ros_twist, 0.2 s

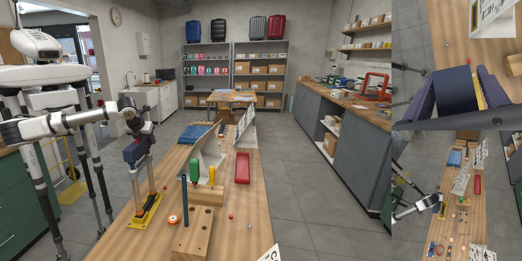R 663 214 323, -29 48 -83, 86 51 0, 54. Base. Camera 1414 -251 685, -65 68 -35, 73 68 -3

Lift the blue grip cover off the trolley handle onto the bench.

twist: {linear: {x: -0.006, y: -0.003, z: -0.064}, angular: {x: 0.00, y: 0.00, z: 0.00}}
gripper: {position: 0.054}
cmd_vel: {linear: {x: 0.000, y: 0.000}, angular: {z: 0.00}}
